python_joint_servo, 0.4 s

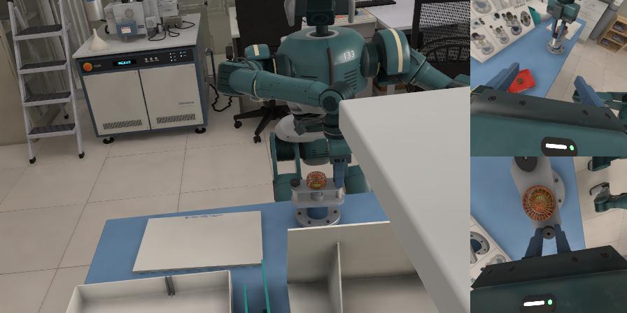R joints 109 17 -104 69 -69 88 148, 545 -78 114, -1 2 -100, -99 14 1, 24. L joints 41 47 -5 110 -78 85 -29, 463 206 205, 32 -83 -46, -94 -34 -4, 110. Torso joints 314. Camera 1476 -317 719, -88 0 -48, 6 99 -10
right.servo_j([1.898, 0.289, -1.818, 1.199, -1.208, 1.539, 2.582])
right.gripper.move(0.024)
left.servo_j([0.720, 0.819, -0.083, 1.912, -1.364, 1.481, -0.505])
left.gripper.move(0.110)
torso.move(0.314)

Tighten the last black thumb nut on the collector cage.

right.servo_j([1.896, 0.282, -1.820, 1.191, -1.208, 1.550, 2.567])
right.gripper.move(0.038)
left.servo_j([0.721, 0.819, -0.084, 1.913, -1.364, 1.481, -0.504])
